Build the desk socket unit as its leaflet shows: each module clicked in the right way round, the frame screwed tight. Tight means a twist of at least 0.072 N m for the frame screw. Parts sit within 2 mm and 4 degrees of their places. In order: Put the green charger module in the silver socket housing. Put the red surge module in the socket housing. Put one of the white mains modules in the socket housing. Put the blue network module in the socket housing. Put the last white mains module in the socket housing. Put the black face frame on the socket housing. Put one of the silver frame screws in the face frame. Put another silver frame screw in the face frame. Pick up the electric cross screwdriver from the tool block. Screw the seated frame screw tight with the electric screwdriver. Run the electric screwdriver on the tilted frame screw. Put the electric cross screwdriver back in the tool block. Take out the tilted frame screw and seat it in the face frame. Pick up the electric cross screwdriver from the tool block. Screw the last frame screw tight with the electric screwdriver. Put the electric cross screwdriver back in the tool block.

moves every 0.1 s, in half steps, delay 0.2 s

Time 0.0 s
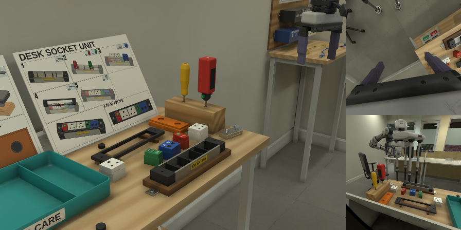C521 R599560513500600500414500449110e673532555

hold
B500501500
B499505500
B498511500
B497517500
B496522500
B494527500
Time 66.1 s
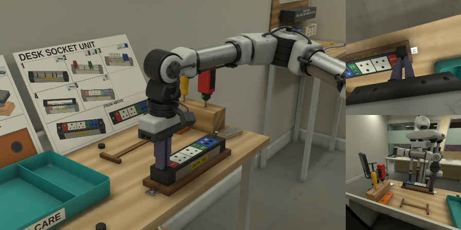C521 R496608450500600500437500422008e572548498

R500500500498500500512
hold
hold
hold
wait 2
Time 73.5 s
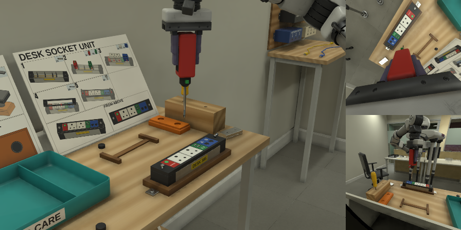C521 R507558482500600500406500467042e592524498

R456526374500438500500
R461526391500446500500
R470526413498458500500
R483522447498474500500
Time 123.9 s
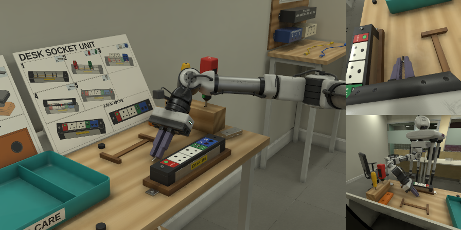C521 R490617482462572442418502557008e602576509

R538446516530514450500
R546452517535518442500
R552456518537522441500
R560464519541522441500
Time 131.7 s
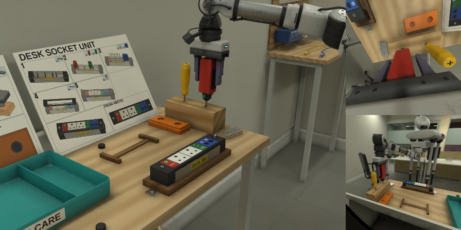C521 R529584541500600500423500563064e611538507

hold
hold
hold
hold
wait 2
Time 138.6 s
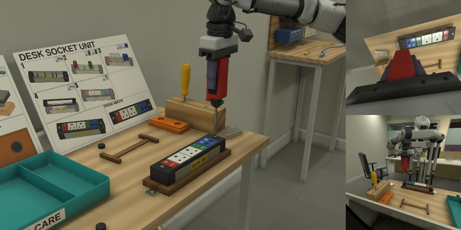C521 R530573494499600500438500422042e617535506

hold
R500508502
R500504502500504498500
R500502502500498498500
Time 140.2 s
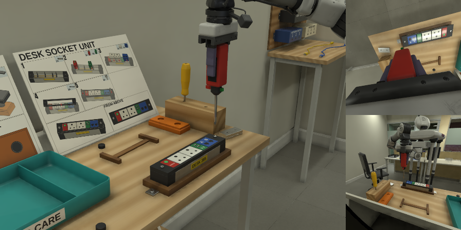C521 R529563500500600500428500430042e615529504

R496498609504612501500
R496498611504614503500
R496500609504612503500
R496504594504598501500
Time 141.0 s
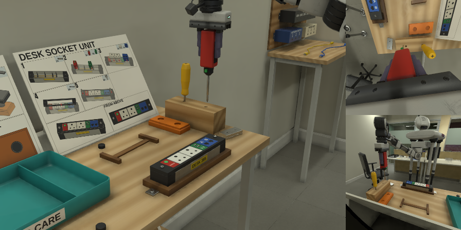C521 R529564540502600501419501559042e607525502

hold
R500500500
hold
hold
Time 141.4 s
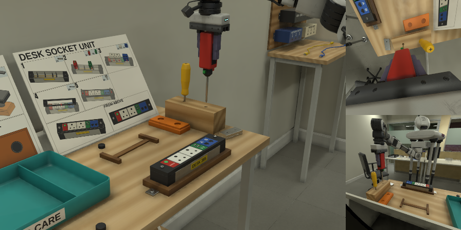C521 R528565541502600502423500563042e607526502

hold
R500504498
R500512498500500502500
R500522500
R500526500
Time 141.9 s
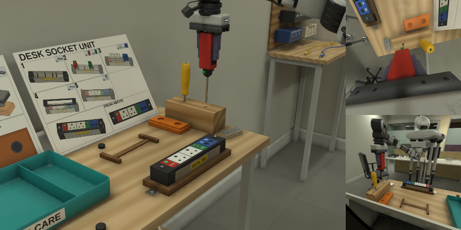C521 R528566541502600502423500563042e607526502

R500524500
R500518498
R500508498
R500508500
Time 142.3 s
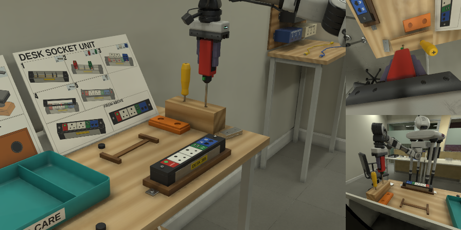C521 R528571541501600501423500563042e609528503

hold
hold
hold
hold
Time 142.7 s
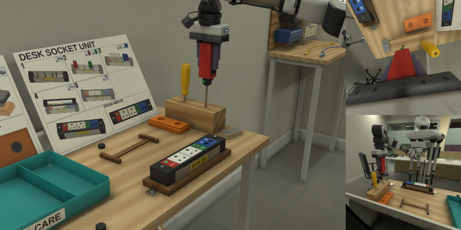C521 R528573541501600501423500563042e609529503

R500496500
hold
hold
hold
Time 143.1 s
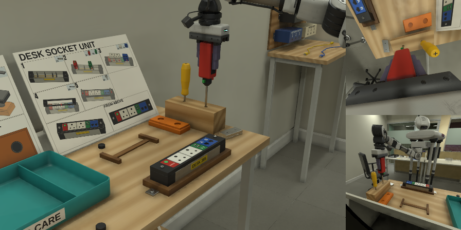C521 R528572541501600501423500563042e609528503

R500508500
R500522500
R500542500
R500552500
R500548498
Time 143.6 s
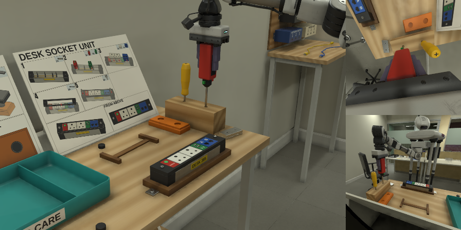C521 R528575541501600501423500563042e609530504

R502534500
R500516500
hold
hold
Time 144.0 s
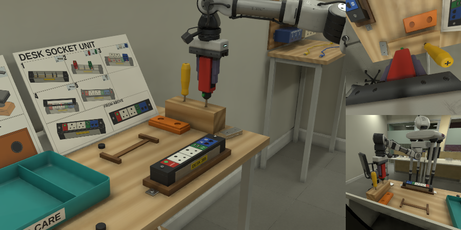C521 R528584541501600501423500563042e611534506

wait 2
R500500500500498500522
hold
R500500500500500500500
hold
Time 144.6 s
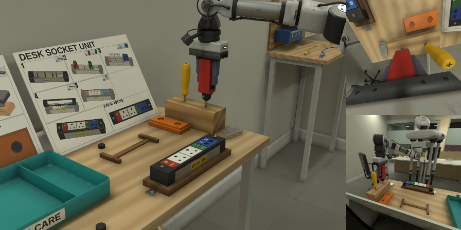C521 R528585541501600502422500563042e610534506

hold
hold
R500498500
R500482500
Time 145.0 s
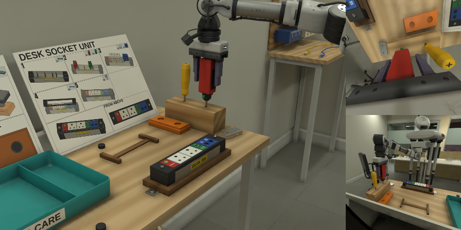C521 R528585541501600502422500563064e611534506

R500462500500500500526
R500428498
R503402496
R508388489
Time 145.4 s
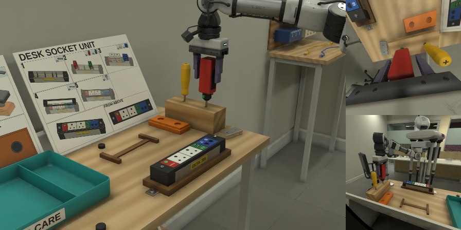C521 R528579541501600502422500563064e610531504

R515390478
R528404460
R538422445e538468485
R537448451e540484492
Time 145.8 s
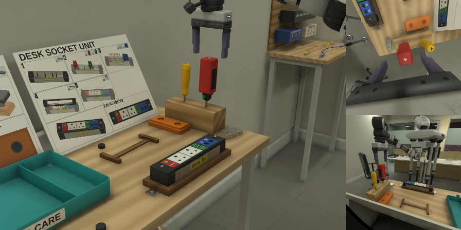C521 R530557538501600502422500563090e610521500

R527468466
R513486482
hold
hold
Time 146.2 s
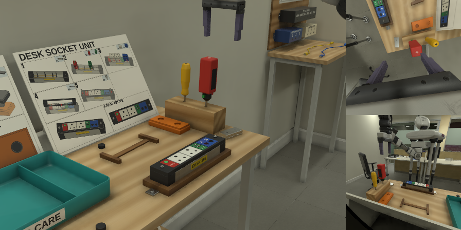C521 R537547529501600502422499563090e616518498

hold
hold
hold
R500502500
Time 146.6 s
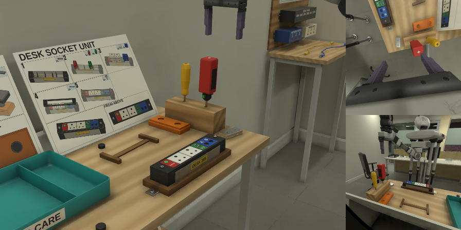C521 R537547529501600502422500563090e616518498

hold
R502502502
hold
R500500500
hold
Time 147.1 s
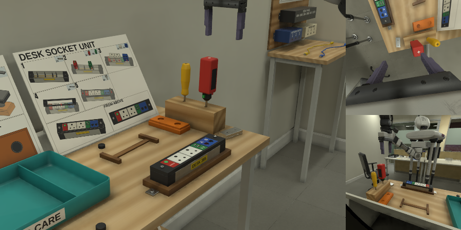C521 R537547529501600502422500563090e616518498

hold
R500500500
hold
hold
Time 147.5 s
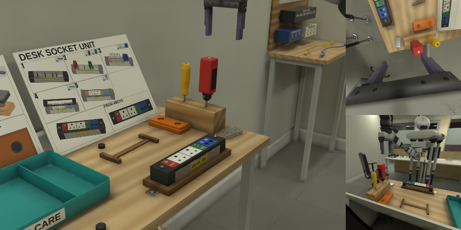C521 R537547529501600502422500563090e616518498

hold
hold
hold
hold
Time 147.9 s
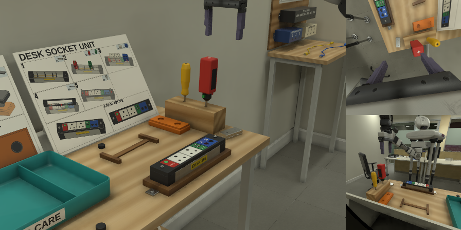C521 R537547529501600502422500563090e616518498

hold
hold
hold
hold
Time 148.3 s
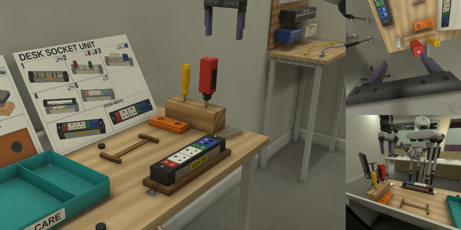C521 R537547529501600502422500563090e616518498

done
